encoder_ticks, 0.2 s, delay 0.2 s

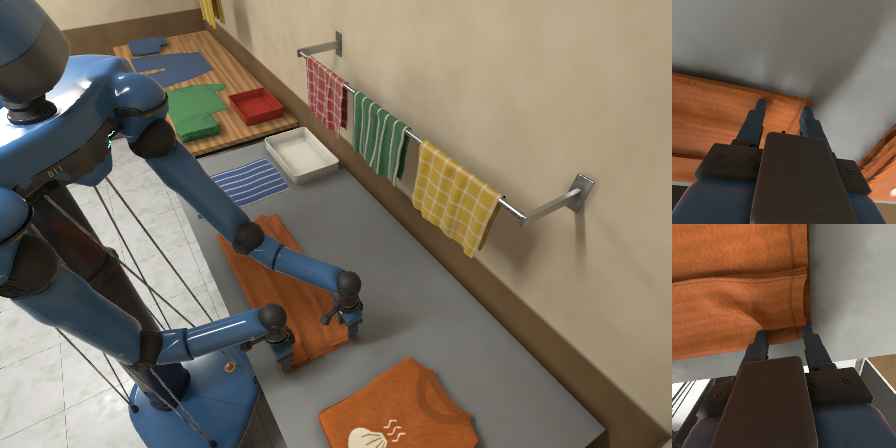R joints -28 9 88 0 -96 -14, 442 -20 23, 0 0 -100, 67 -74 0, 50. L joints -9 33 51 0 -84 52, 614 127 24, 0 0 -100, 67 -74 0, 50. Torso joints 737. Base. Camera 734 -529 1133, -16 70 -70, 98 22 -1
1725,2147,3047,2048,951,1890,50,1941,2423,2632,2049,1090,2636,50,737,0,0,2048

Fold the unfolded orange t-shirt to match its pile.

1724,2147,3045,2048,954,1890,50,1941,2424,2626,2049,1095,2635,50,737,0,0,2048
